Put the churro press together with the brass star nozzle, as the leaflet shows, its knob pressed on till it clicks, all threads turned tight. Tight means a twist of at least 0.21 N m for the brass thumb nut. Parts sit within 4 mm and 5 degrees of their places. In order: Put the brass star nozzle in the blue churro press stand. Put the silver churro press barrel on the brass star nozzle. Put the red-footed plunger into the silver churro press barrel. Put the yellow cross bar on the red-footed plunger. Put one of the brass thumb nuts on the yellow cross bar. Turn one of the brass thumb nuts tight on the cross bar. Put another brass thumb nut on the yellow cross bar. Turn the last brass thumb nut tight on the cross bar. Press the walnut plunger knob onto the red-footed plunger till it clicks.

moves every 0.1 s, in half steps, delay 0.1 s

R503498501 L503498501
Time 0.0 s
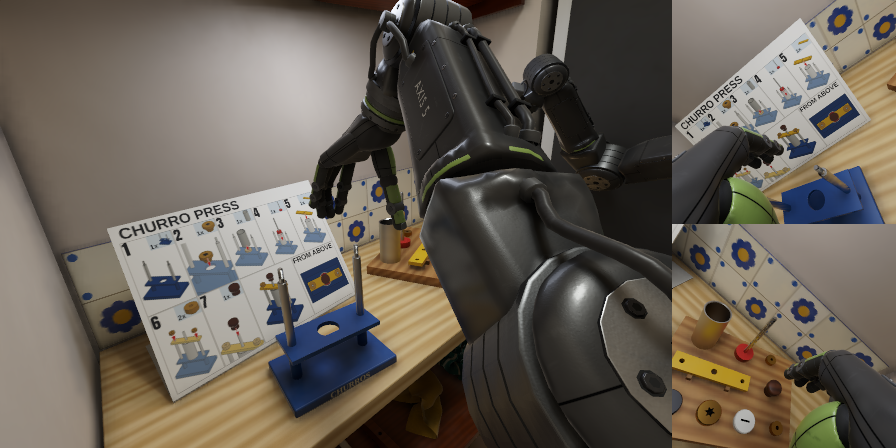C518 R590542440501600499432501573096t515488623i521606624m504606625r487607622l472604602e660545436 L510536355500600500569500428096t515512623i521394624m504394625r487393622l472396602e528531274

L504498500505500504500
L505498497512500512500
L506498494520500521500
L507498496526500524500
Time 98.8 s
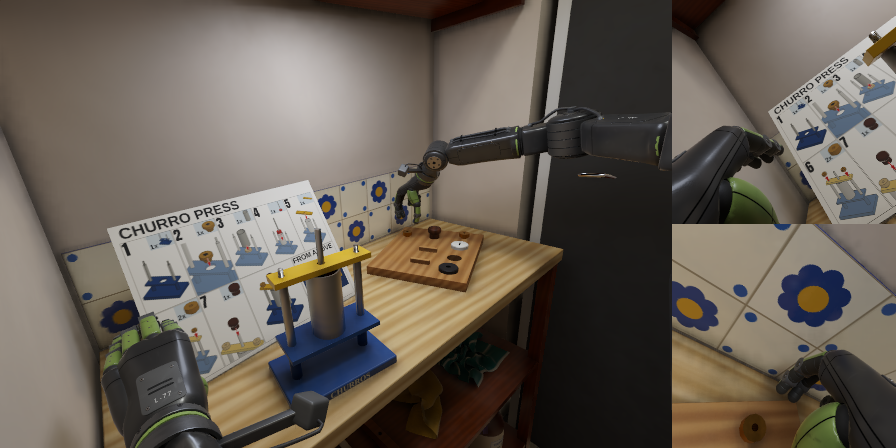C518 R555583487500600500456500590058t515510625i523583626m506583625r490540566l478539559e627522419 L448573325455565562538576448096t515512623i521394624m504394625r487393622l472396602e532597248

hold
R501496497500500500500
hold
R498508497t500505500i500496500m500495500
R494530494
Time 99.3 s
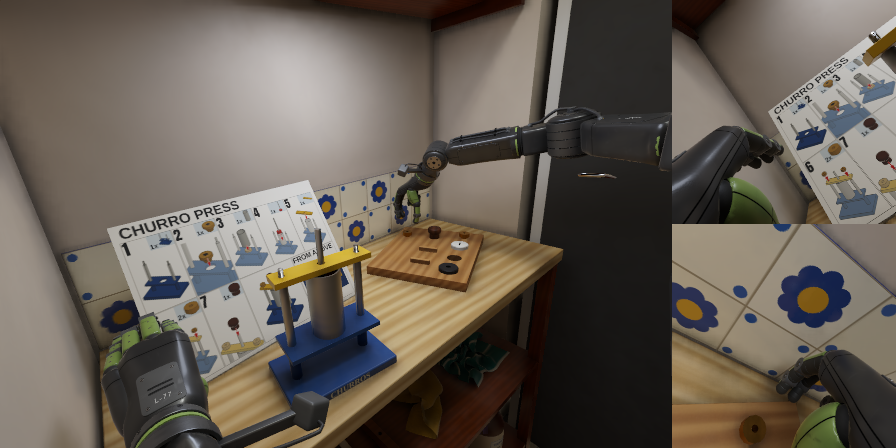C518 R555582487500600500455500590058t515510625i523583626m506583625r490540566l478539559e626522419 L448573325455565562538576448096t515512623i521394624m504394625r487393622l472396602e532597248

R496544493i500496500m500495500
R497542495t499504500i500495500m500495500
R498532497t499504500i500495500m500495500
R500524496t500504500i500494500m500495500
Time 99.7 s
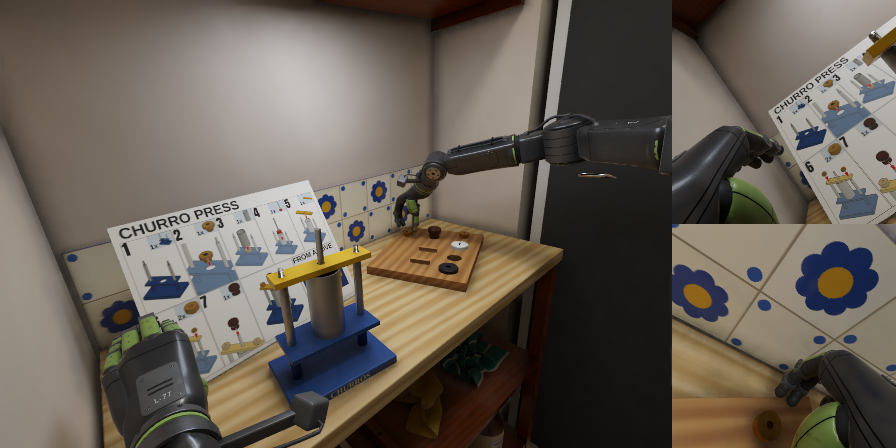C518 R554590486500600500456500590047t515515625i523578626m506577625r490540566l478539559e625526419 L448573325455565562538576448096t515512623i521394624m504394625r487393622l472396602e532597248

R501514497t500504500i500494500m500495500
Rt500505500i500494500m500495500
Rt500505500i500494500m500495500
Rt500505500i500494500m500495500
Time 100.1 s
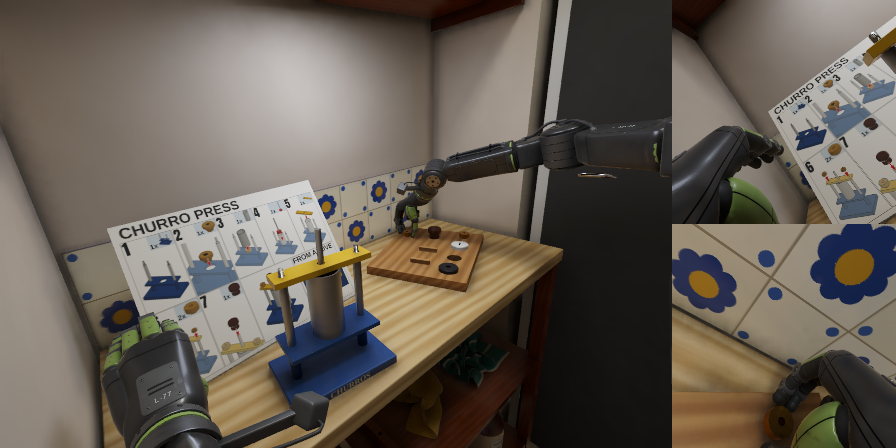C518 R554594486500600500456500590035t515521625i523570626m506570625r490540566l478539559e624528419 L448573325455565562538576448096t515512623i521394624m504394625r487393622l472396602e532597248

Rt500505500i500494500m500495500
Rt500505500i500494500m500495500
Rt500502499i500498499m500499499
Rt500508498i500496499m500497499r500500499
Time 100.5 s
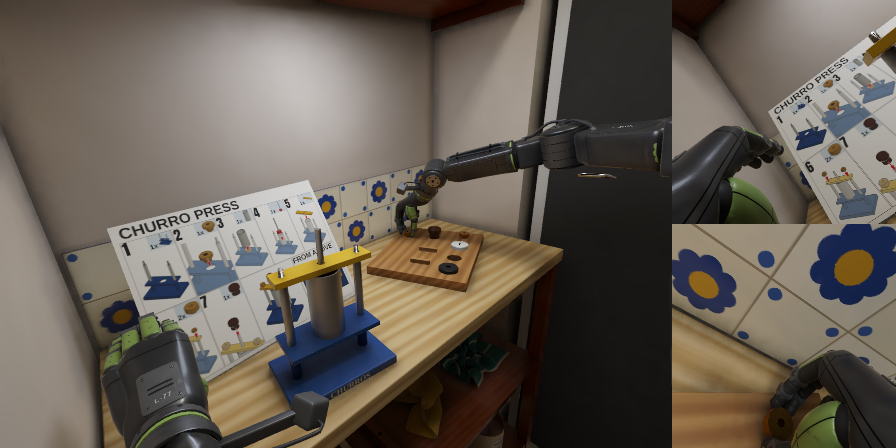C518 R554594486500600500456500590025t515525625i524564626m506565626r490540566l478539559e624528419 L448573325455565562538576448096t515512623i521394624m504394625r487393622l472396602e532597248

Rt501515496i499494498m500494498r500500497l501500497
Rt502519495i499491497m500492497
Rr500500497
R498496497i498490497m500491496r500500497l501500498
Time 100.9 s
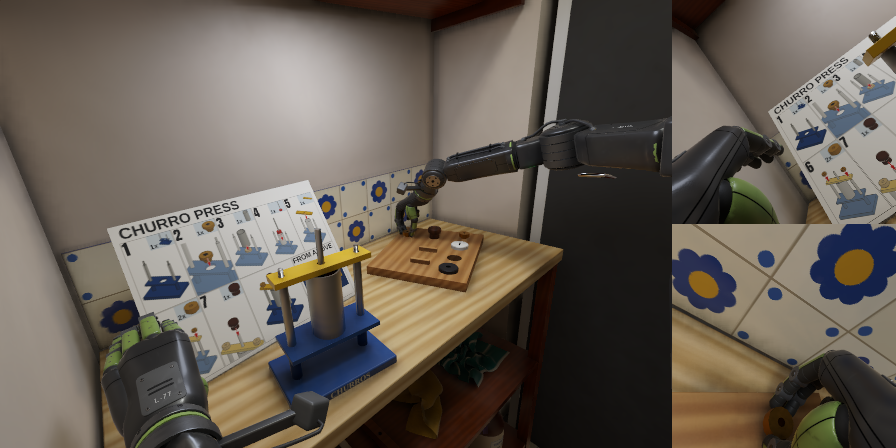C518 R554594486500600500456500590022t515527624i524563626m506565626r490540563l479539557e624528419 L448573325455565562538576448096t515512623i521394624m504394625r487393622l472396602e532597248

Rr500500497l500500498
Rr500500497l500500498
Rt501518495r500500497l500500498
R501496497
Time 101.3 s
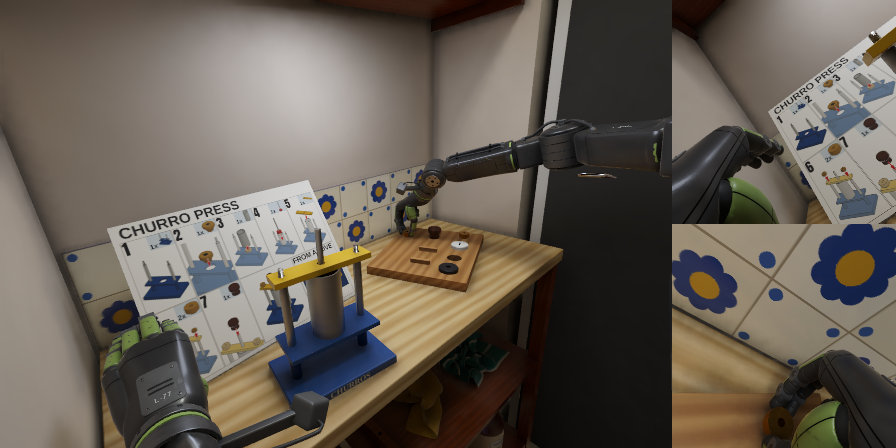C518 R554594486500600500456500590022t515527624i524563625m506564625r490540560l479539555e624528419 L448573325455565562538576448096t515512623i521394624m504394625r487393622l472396602e532597248

Ri499491497r500501498l500501498
R501494497
R501490497
R501482497r499501499l500501499
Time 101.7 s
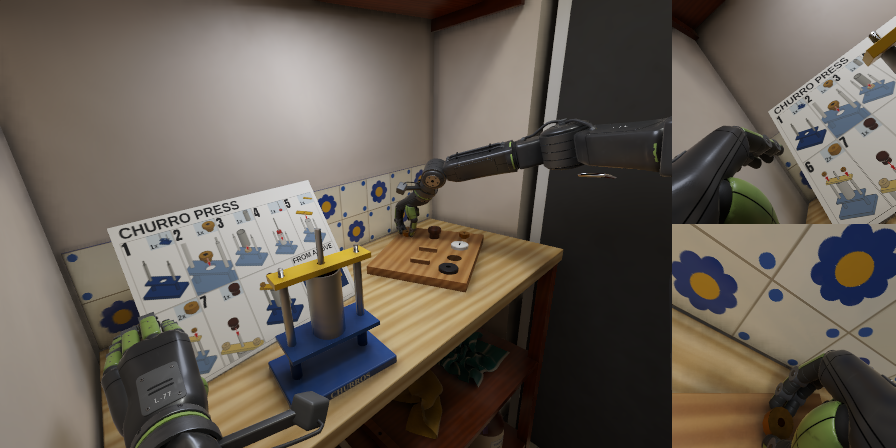C518 R554594486500600500456500590022t515527624i524563625m506564625r491541557l479540552e624528419 L448573325455565562538576448096t515512623i521394624m504394625r487393622l472396602e532597248

R499474494
R482470476500496500500
R462466453499492498500r500502499l500501499e494476501
R446460432499490498500
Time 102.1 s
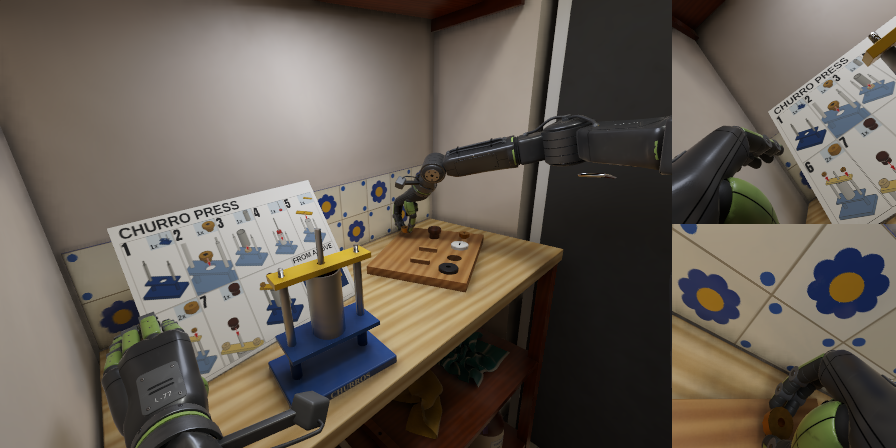C518 R551589483500600500454500589022t515527624i524563625m506564625r490542557l478541551e625526419 L448573325455565562538576448096t515512623i521394624m504394625r487393622l472396602e532597248

R437454421500488500500
R434452418500488500500
R434450418500488500500
R433452416500488500500e464474497
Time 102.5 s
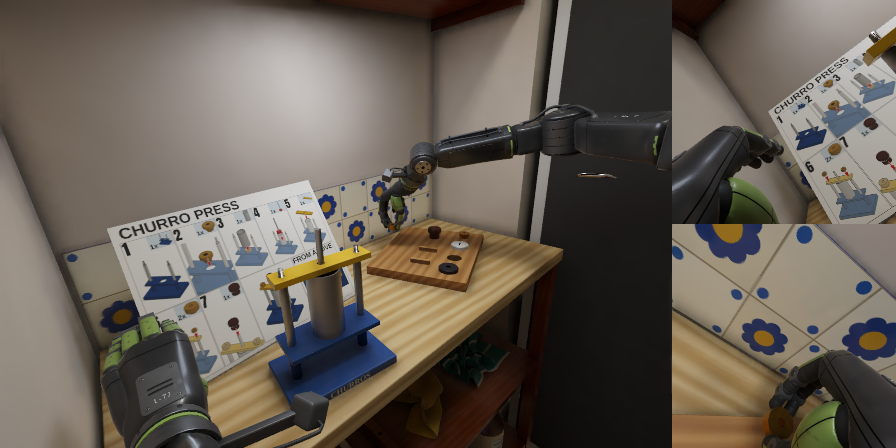C518 R537580467500600500447500585022t515527624i524563625m506564625r490543556l478542551e623521419 L448573325455565562538576448096t515512623i521394624m504394625r487393622l472396602e532597248

R434452418500488500500e465470494
R434452418500488500500e459474493
R434452418498488501500e454478491
R435454417498488501500e455476489
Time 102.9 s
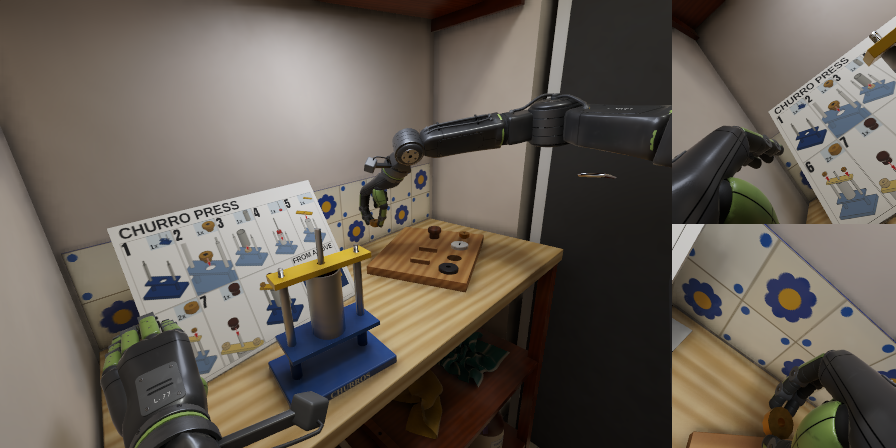C518 R523570449500600500439500580022t515527624i524563625m506564625r490543556l478542551e615515418 L448573325455565562538576448096t515512623i521394624m504394625r487393622l472396602e532598248

R439452415500486500500
R444452412500488500500
R448454410500488500500
R453456407500488500500
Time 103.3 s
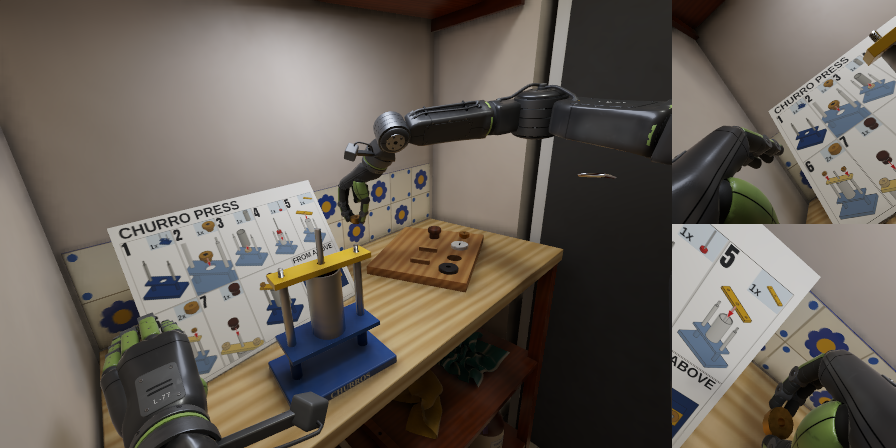C518 R509560431500600500432500574022t515527624i524563625m506564625r490543556l478542551e605510415 L448573325455565562538576448096t515512623i521394624m504394625r487393622l472396602e532597248

R456456405500488500500e453472478
R461456402498488501500e454468475
R465456400498490501500
R467458399500490500500
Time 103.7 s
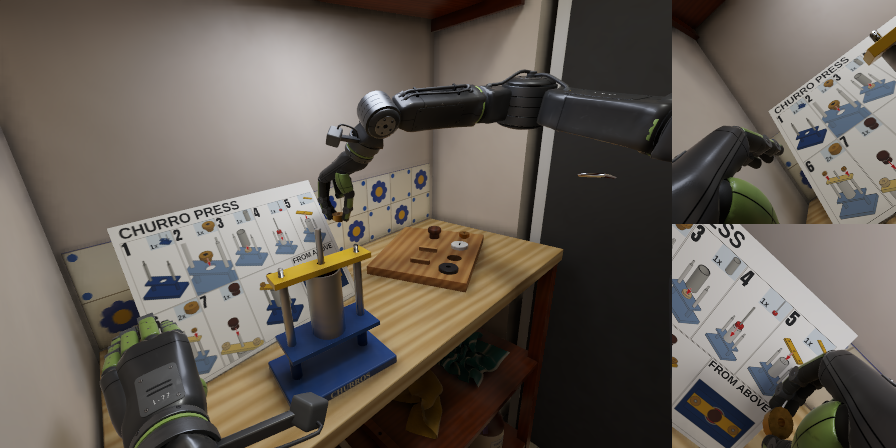C518 R500551410500600499426500567022t515527624i524563625m506564625r490543556l478542551e595505411 L448573325455565562538576448096t515512623i521394624m504394625r487393622l472396602e532597248

R467458399500488500500
R467460399500488500500t502518495
R465458400500490500500e451470457
R467458399500490500500e449468450
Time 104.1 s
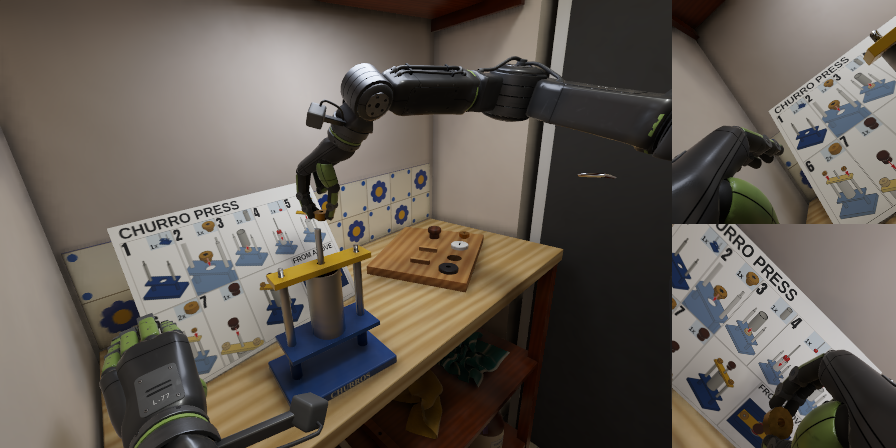C518 R492543389500600500421500561022t515527624i524563625m506564625r490543556l478542551e585500404 L447573325455565562538576448096t515512623i521394624m504394625r487393622l472396602e532598248

R468458401501488502500e451474449
R468462401498486501500e452480447
R468466401498486501500
R471486406500490500500
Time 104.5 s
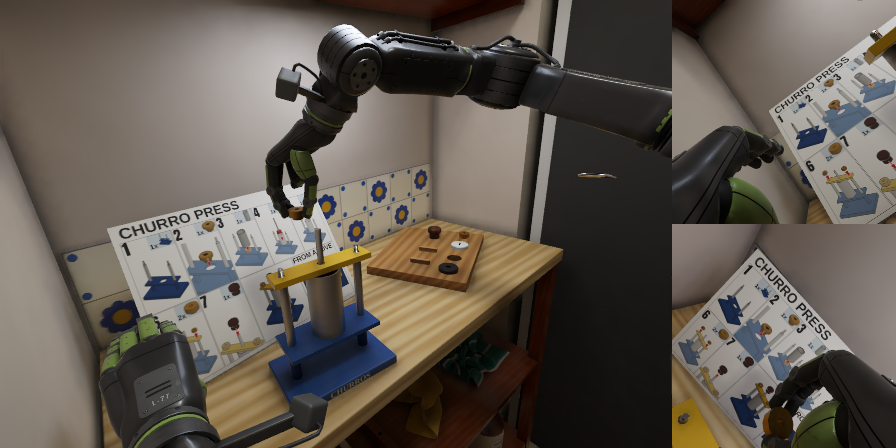C518 R484535367500600499415500553022t516527624i524563625m506564625r490543556l478542551e574494393 L447573325455565562538576448096t515512623i521394624m504394625r487393622l472396602e532598248

R475506418501494502500
R484528447
R494540476
R502528495
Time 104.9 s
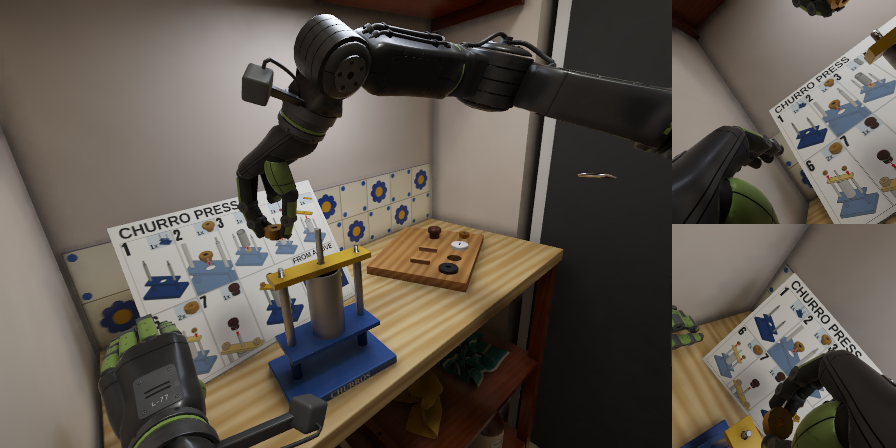C518 R479538352500600500413500550022t516526624i524563625m506564625r490543556l478542551e565494383 L447573324455565562538576448096t515512623i521394624m504394625r487393622l472396602e532598248

R504510500
R504498500
hold
hold
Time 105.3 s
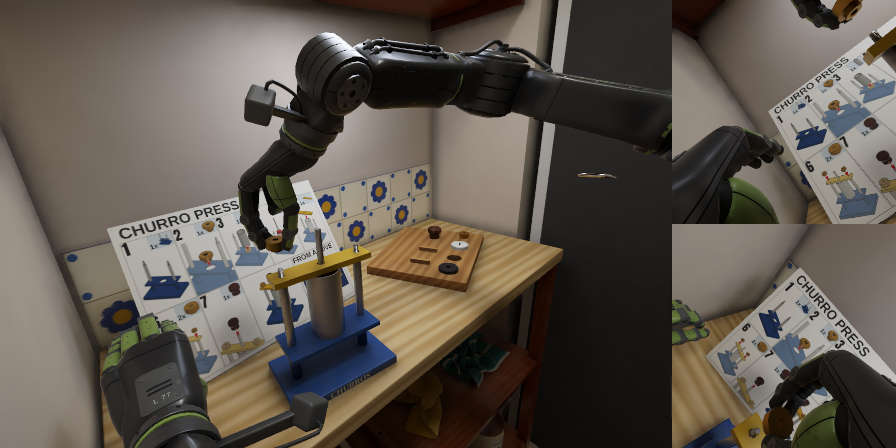C518 R479541352500600500413500550022t516526624i524563625m506564625r490543556l478542551e565496383 L448573325455565562538576448096t515512623i521394624m504394625r487393622l472396602e532598248

hold
R504498503
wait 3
R504498500
R504502500
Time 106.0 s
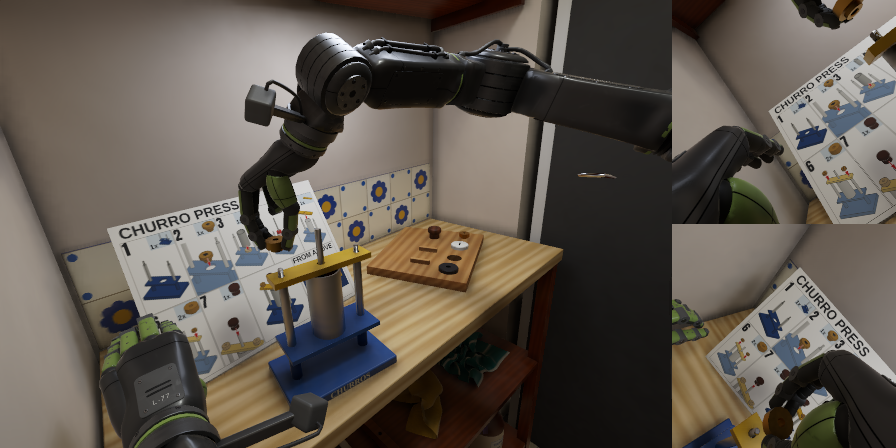C518 R479541352500600500413500550022t516526624i524563625m506564625r490543556l478542551e565496383 L447573325455565562538576448096t515512623i521394624m504394625r487393622l472396602e532598248

R504506500500498500500
R503508498
R503508498
R503508498499500498500
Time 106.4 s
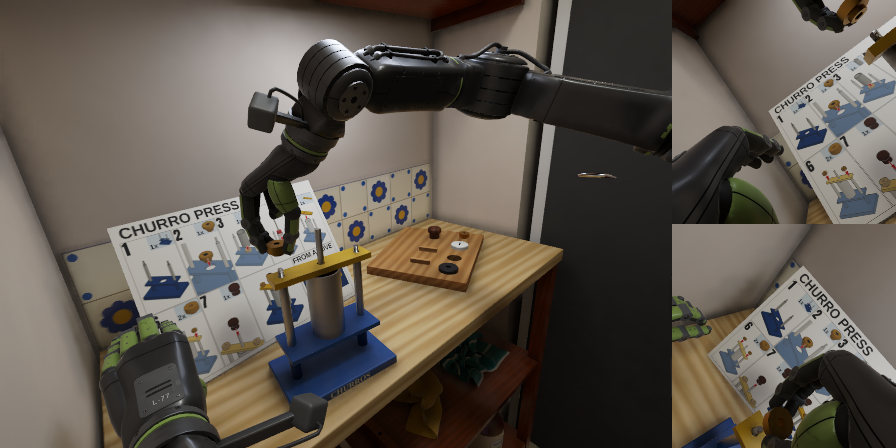C518 R479543352500600500413500549022t516526624i524563625m506564625r490543556l478542551e565497384 L447573325455565562538576448096t515512623i521394624m504394625r487393622l472396602e532598248

R503506498
R503506498
R503508498e498496497
R504508500e499498498
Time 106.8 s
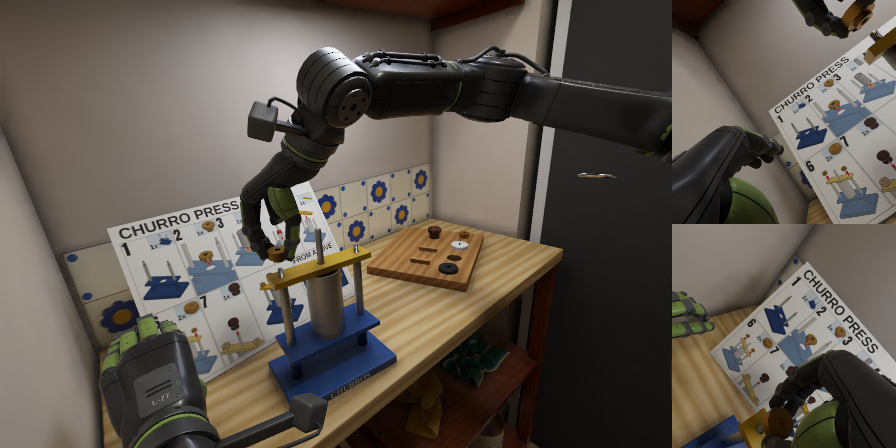C518 R479545351501600499413501549022t516526624i524563625m506564625r490543556l478542551e564498384 L447573325455565562538576448096t515512623i521394624m504394625r487393622l472396602e532598248

R504508500
R504510500
R503508501
R503508501
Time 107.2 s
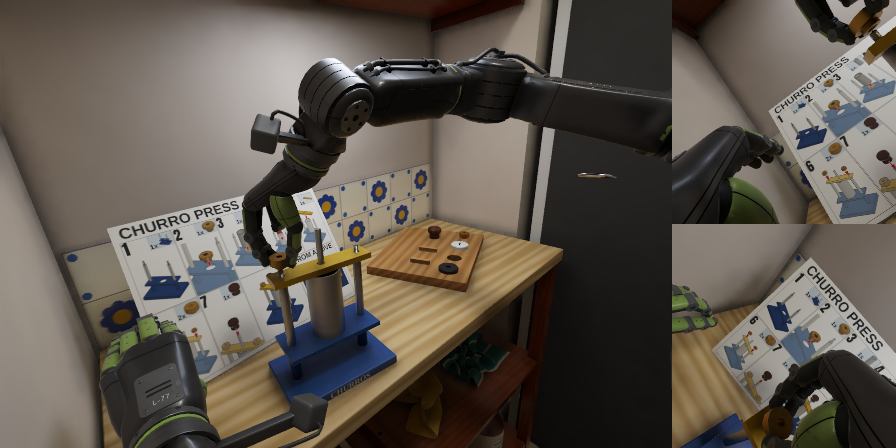C518 R479547351501600499413501549022t516526624i524563625m506564625r490543556l478542551e564498384 L447573325455565562538576448096t515512623i521394624m504394625r487393622l472396602e532598248

R502508499t502519495m500493498
R503506498
R504504500
hold
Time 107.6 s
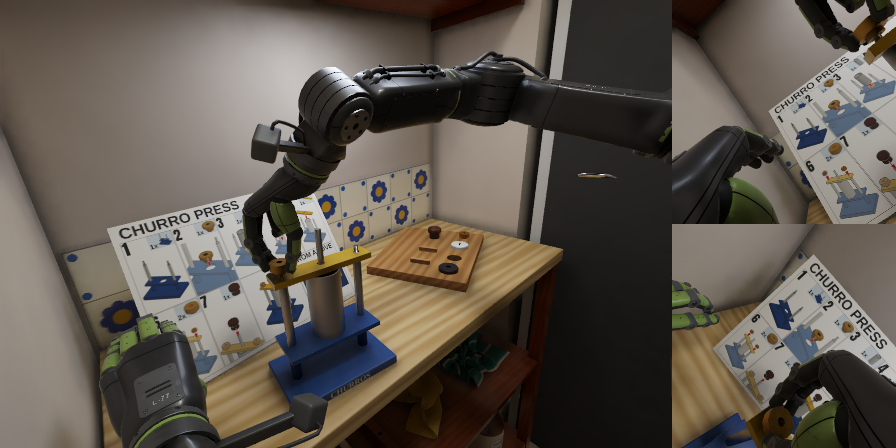C518 R479549351500600499413501549022t516527624i524563625m507565626r490543556l478542551e564499384 L447573325455565562538576448096t515512623i521394624m504394625r487393622l472396602e532598248

Rt502518495i498490497m499491497
hold
hold
Rt501509498i499495499m500496499
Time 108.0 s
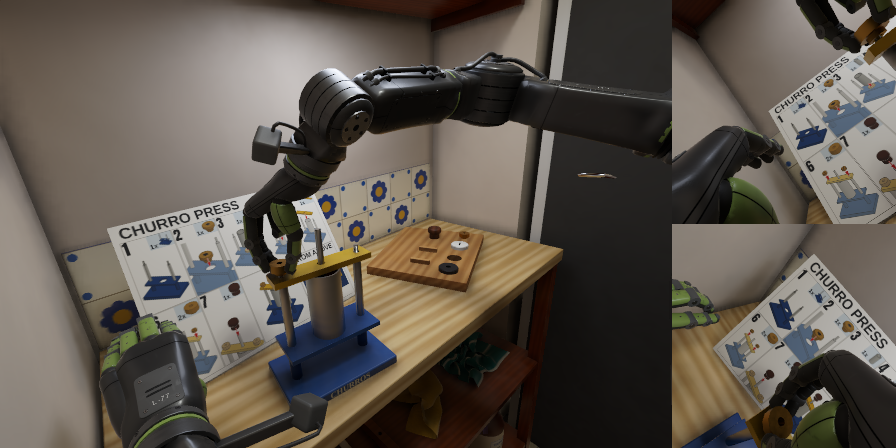C518 R479550351500600499413501549022t516527624i524563625m506564626r490543556l478542551e564500384 L447573325455565562538576448096t515512623i521394624m504394625r487393622l472396602e532598248

Rt499500500i501500500m501500500
Rt500498500i500502500m501502500
Rt499496500i500504500m500504500
Rt499495499i499507499m500507499r500499502l500499501
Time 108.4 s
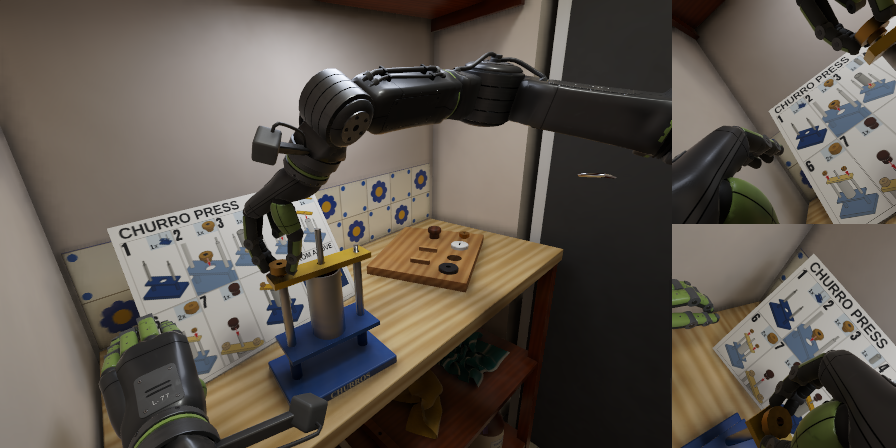C518 R479550351500600499413501549026t516525625i525566626m507566626r490543556l478542551e564500384 L447573325455565562538576448096t515512623i521394624m504394625r487393622l472396602e532598248

Rt499497499r500497504l501497503
Rt499499500i499503500m500503500r500499505l500498504
Rr500499503l500500505
R497500486m500499500r500500502l501499505
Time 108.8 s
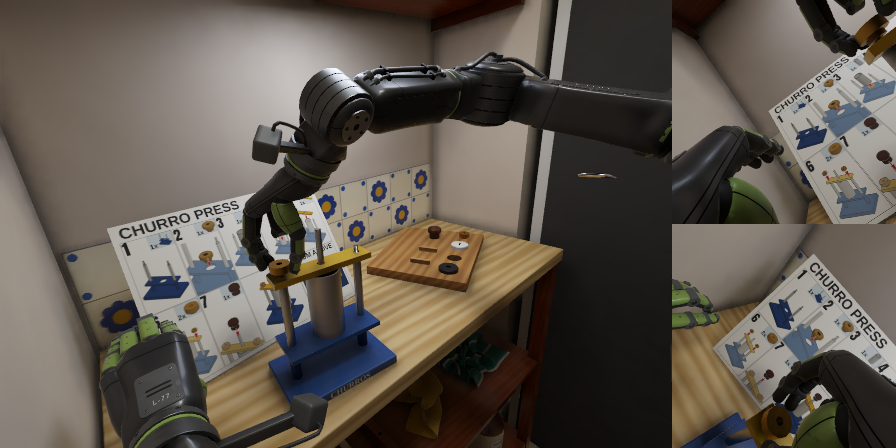C518 R479549351500600499413501549036t515522624i524572625m506572625r490541560l478540554e564499384 L447573325455565562538576448096t515512623i521394624m504394625r487393622l472396602e532598248

R487500464r500500502l501499504
R494500460501500502500r500500502
R519500480r500500502
R538498515r500500502l500500501
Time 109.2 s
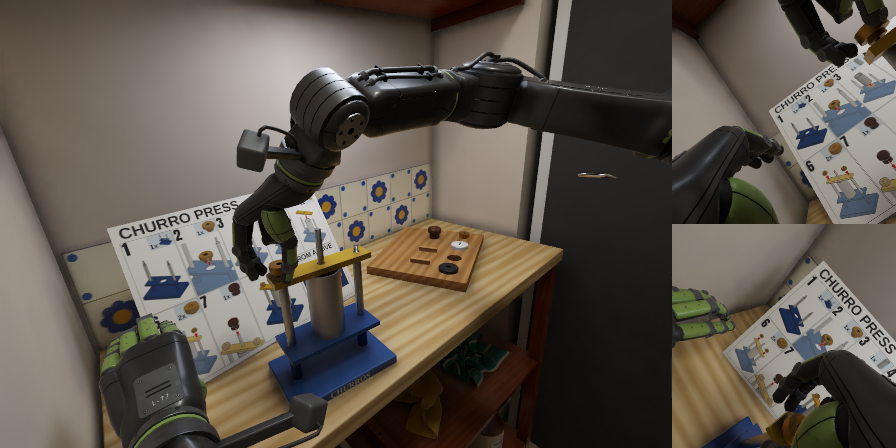C518 R478550345500600500413500549035t515522624i523572626m506572625r490541563l479539559e561500380 L447573324455565562538576448096t515512623i521394624m504394625r487393622l472396602e532598248

R544496551r500500502e535492547
R536498565r500500502e537494546
R518500556m498489498
R492498532i498491499m499496499
